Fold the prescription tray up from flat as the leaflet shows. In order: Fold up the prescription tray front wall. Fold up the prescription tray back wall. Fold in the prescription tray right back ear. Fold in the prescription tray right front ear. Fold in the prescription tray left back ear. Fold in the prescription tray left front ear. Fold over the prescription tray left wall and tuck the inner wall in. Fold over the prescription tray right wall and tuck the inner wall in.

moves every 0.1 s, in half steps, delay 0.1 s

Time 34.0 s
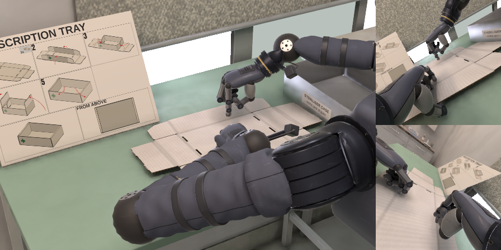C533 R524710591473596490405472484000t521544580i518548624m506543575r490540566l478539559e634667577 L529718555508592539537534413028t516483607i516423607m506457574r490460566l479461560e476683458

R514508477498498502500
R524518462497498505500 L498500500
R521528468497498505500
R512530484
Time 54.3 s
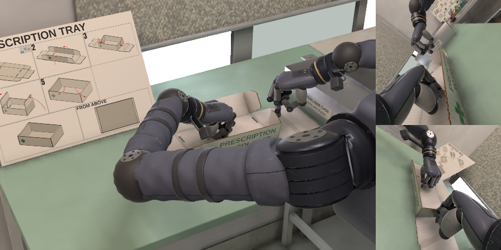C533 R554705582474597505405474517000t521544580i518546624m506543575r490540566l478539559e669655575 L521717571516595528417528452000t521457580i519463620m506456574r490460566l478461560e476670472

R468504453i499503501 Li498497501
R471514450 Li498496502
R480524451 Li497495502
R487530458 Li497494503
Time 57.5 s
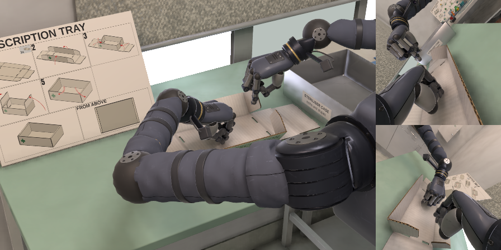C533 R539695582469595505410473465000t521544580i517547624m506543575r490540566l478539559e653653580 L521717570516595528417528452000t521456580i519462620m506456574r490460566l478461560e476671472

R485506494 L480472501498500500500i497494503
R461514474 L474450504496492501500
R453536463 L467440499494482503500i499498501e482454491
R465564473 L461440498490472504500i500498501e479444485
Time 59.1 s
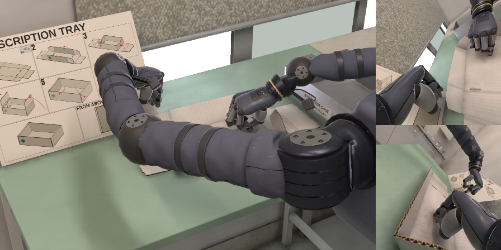C533 R529717576467594505411471466000t521544580i518545624m506543575r490540566l478539559e643664578 L476700588513597522449525418000t521456580i517452625m506456574r490460566l478461560e479658485

Ri499504501 L497550494500498500500
L511528468
R500530500501500496500i499504501 L516508451e448510419
Ri499503501 L521502444
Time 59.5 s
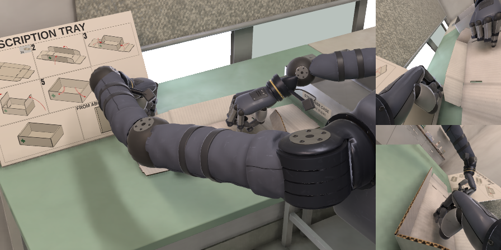C533 R529717576467594505411471466000t521544580i518545624m506543575r490540566l478539559e643664578 L475708586513597522451526417000t521456580i517452625m506456574r490460566l478461560e480662484

L530502448
R502530502 L537502457
Ri499506502 L544498472
L551494489
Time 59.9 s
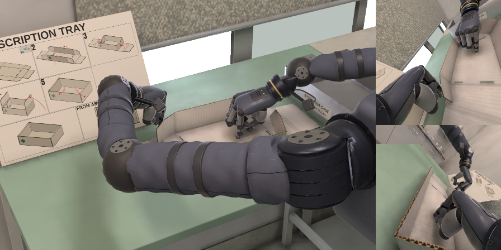C533 R529717576467594506411471466000t521543580i518545623m506543575r490540566l478539559e643664578 L481707575513597523451526417000t521456580i517452625m506456574r490460566l478461560e471662468

L554492509
Ri499507502 L549494528i499500500e506488523
Ri499507502 L540498544e513488542
L527502554
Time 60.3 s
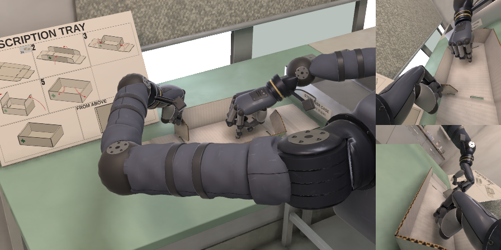C533 R529717576467594506411471466000t521544580i518546624m506543575r490540566l478539559e643664578 L492706575513597523451526417000t521456580i517453624m506456574r490460566l478461560e471661467

Ri499508502 L520510560
L510520561
L502522548
Ri499509502 L498514525
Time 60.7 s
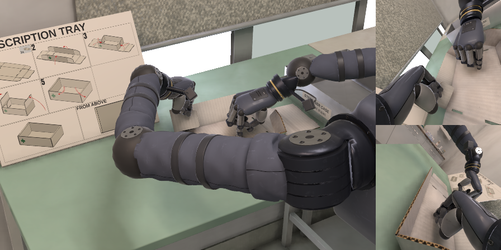C533 R530717576467594506411471466000t521544580i518546624m506543575r490540566l478539559e643664578 L498707587513597522451526417000t521456580i517453624m506456574r490460566l478461560e477661479

L496492499i499498501
L494466477
L491452457
Ri498509502 L490454439
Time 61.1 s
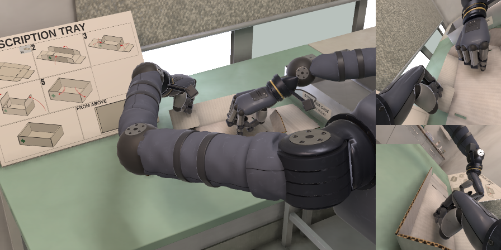C533 R530717576467594506411471466000t521544580i518546624m506543575r490540566l478539559e643664578 L498704587513597523451526417000t521456580i517453624m506456574r490460566l478461560e476661479

Ri498510502 L491470422i500499500e459472424
L495492412
L500508405
Ri498511503 L502512400i500498501
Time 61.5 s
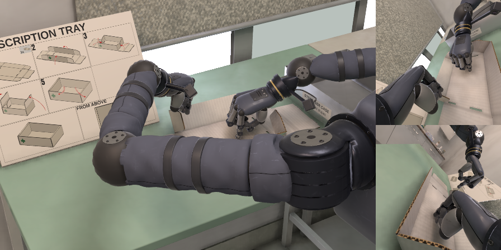C533 R530717576467594506411471466000t521544580i517546624m506543575r490540566l478539559e643664578 L497697570512597523451526417000t521456580i518454624m506456574r490460566l478461560e468655463

L500512401i500498501
Ri498512503 L500512403
Ri498512503 L500514405
Ri498513503 L501516409e501486407
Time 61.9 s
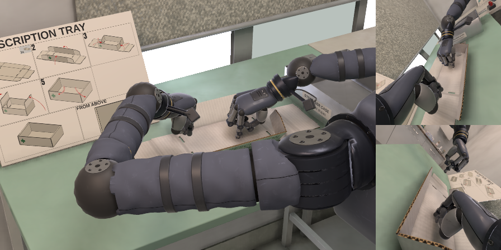C533 R530717576467594506411471466000t521544580i517547624m506543575r490540566l478539559e643664578 L498699548513596523451526417000t521456580i518453624m506456574r490460566l478461560e464655441

L499530431e503488433
Ri498514503 L497552468
L491552508
Ri498515503 L480530540
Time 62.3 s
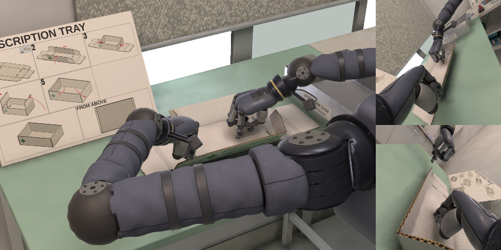C533 R530717576467594506411471466000t521544580i517547624m506543575r490540566l478539559e643664578 L499705533513596523451526417000t521456580i518452625m506456574r490460566l478461560e465653427

L471510556
Ri497516503 L469504560
L476502563i499499500
L487498565
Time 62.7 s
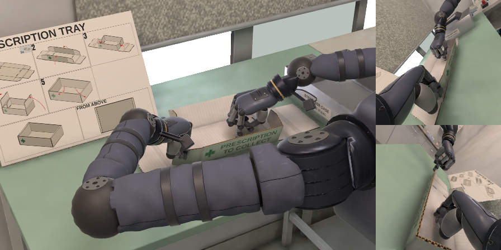C533 R530717576467594506411471466000t521544580i517548625m506543575r490540566l478539559e643664578 L495708542513597522451526417000t521456580i518453624m506456574r490460566l478461560e464657436

L506494558i499497501
L526488544
Ri498512502 L543488525i499497501e500486526
Ri499509501 L554488509i499497501
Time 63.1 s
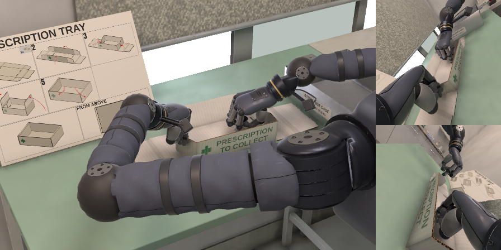C533 R530717576467594506411471466000t521544580i516552626m506543575r490540566l478539559e643664578 L495706553513597522451526417000t521456580i517454624m506456574r490460566l478461560e465658446

Ri499508501 L558496496
L557508488i499498501
L552520483
Ri500503500 L547530480
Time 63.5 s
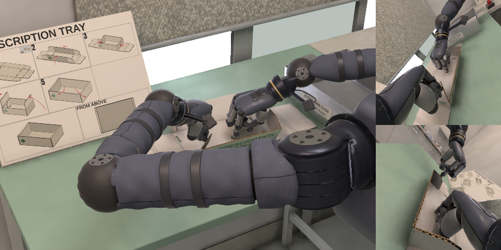C533 R529717576467594506411471466000t521544580i516556627m506543575r490540566l478539559e643664578 L508705553513597522451526417000t521456580i517452625m506456574r490460566l478461560e465656448

Ri500502500 L534528482
Ri500501500 L513516492
Ri500503500 L494492503i500501500
Ri500503500 L480464513
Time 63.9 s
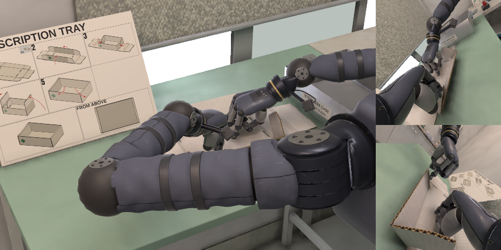C533 R529717576467594506411471466000t521544580i516555626m506543575r490540566l478539559e643664578 L516709550513597523451526417000t521456580i517451625m506456574r490460566l478461560e465657448

R502516500i500502500 L464442518502498500500
R502494500 L449434512504492497500e493468483
R504466499 L439442496506484497500
R506434501i500500499 L437454474511474494500
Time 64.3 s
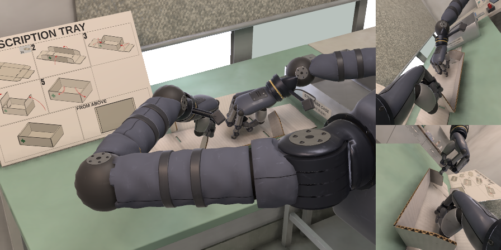C533 R530717576468595506410472465000t521544580i516555626m506543575r490540566l478539559e643664578 L509698552513596524454528416000t521456580i517453624m506456574r490460566l478461560e464653446

R515412504i500496499e518450509 L452470467511476494500
R519404505i501496499e522444509 L477486482
R515424508 L496500499502498500500
R507466507 L501504504
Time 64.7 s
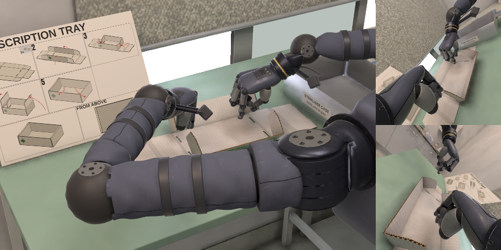C533 R532700577469595506410473465000t521544580i517549625m506543575r490540566l478539559e647654580 L499691547512594532467534412000t521456580i517453624m506456574r490460566l478461560e463650435

hold
hold
hold
hold
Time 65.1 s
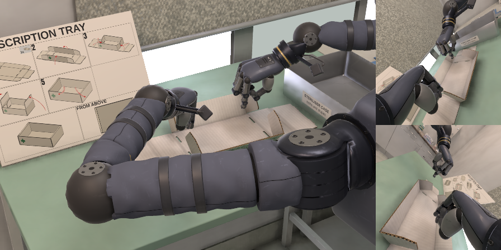C533 R533695578469595506410473465000t521544580i518548625m506543575r490540566l478539559e648652580 L499691548512594532467534412000t521456580i517453624m506456574r490460566l478461560e463650435

hold
R502500498 L502500500
R503498495
L502500498
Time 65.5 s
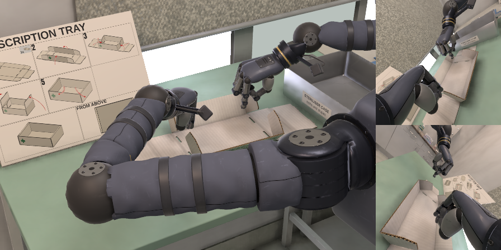C533 R533695577469595506410473465000t521544580i518548625m506543575r490540566l478539559e648652580 L499691548512594532467534412000t521456580i517453624m506456574r490460566l478461560e463650435

hold
hold
hold
Rt500501503i499503501m500500501
Rt499498519i499514503m500501513
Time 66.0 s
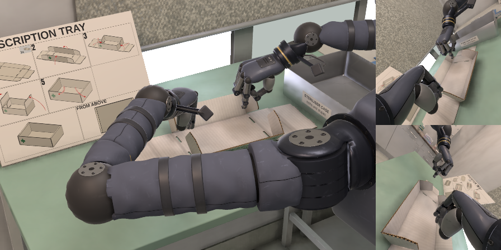C533 R533695577469595506410473465000t521544580i518549625m506543575r490540566l478539559e648652580 L499691548512594532467534412000t521456580i517453624m506456574r490460566l478461560e463650435

R500500500t497480539i501535504m499514534
Rt495451539i504549500m499545546l501500500
Rt496448523i505543497m501553535
Ri506524496m501543515
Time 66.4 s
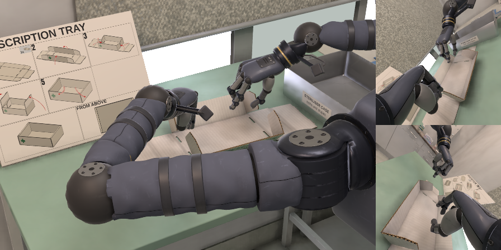C533 R533695577469595506410473465051t517513624i519590628m505570619r490540566l478539559e648652580 L499691548512594532467534412000t521456580i517453624m506456574r490460566l478461560e463650435

Rt499486498i504510497m501524502
Rt499495499m500512500
hold
hold
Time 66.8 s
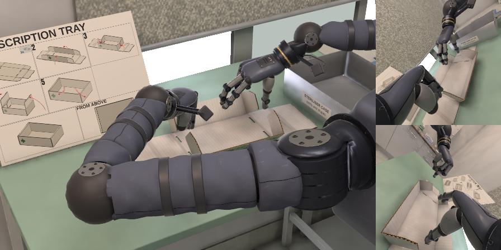C533 R533695577469595506410473465096t515489623i524605624m506605626r490540566l478539559e648652580 L499691548512594532467534412000t521456580i517453624m506456574r490460566l478461560e463650435

Lt500500503i499495501m500500501
Lt499502519i499486504m500499514
Lt496520539i499465504m499486535
Lt495544540i504453502m499455547
Lt495552523i506456497m501447535l501500500
